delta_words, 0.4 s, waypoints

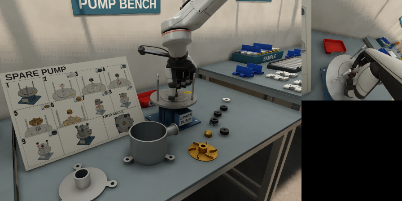R 90 314 743, 1 100 0, 26 0 97, 27, tips 24 33 154, 24 100 156, 9 62 105, -14 57 94, -30 56 85. Base. Camera 426, -1 41 91, 100 1 0

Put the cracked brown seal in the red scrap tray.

R left 1 down 4 tipaway 0 close 9t500507500i500497500m500500501r500500499l500500500 B500500500
